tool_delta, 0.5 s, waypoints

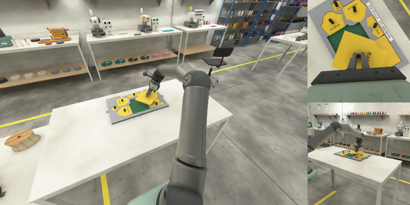R -46 548 708, -45 89 1, 3 1 100, 13. Base. Camera 631, 0 66 75, 100 0 0

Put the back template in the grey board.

R541473521530499440487
